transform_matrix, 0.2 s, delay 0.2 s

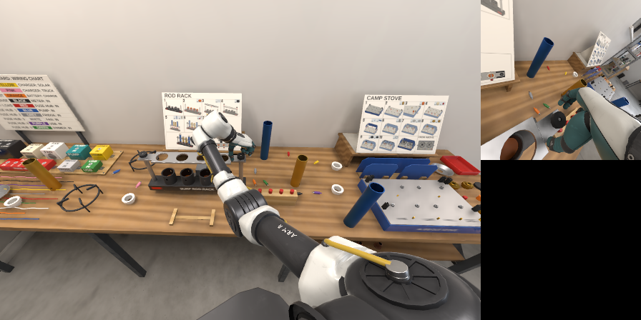R 594 -323 251, 1 -1 -100, 3 -100 1, 66, tips 15 6 124, 24 87 126, 6 87 125, -10 41 66, -22 40 59. Base. Head -28 42. Camera 67 -42 763, 66 -35 -67, -47 -88 0
matrix: 0.999 0.033 0.007 0.594 0.033 -0.999 -0.008 -0.323 0.006 0.008 -1.000 0.251; gripper: 0.066; thumb: 0.015 0.006 0.124; index: 0.024 0.087 0.126; middle: 0.006 0.087 0.125; ring: -0.010 0.041 0.066; little: -0.022 0.040 0.059
base: 0.000 0.000 0.000
head: -0.487 0.733

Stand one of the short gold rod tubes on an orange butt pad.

matrix: 1.000 0.029 0.010 0.590 0.029 -1.000 -0.009 -0.336 0.010 0.010 -1.000 0.287; gripper: 0.067; index: 0.024 0.088 0.126; middle: 0.006 0.088 0.125; little: -0.021 0.039 0.060
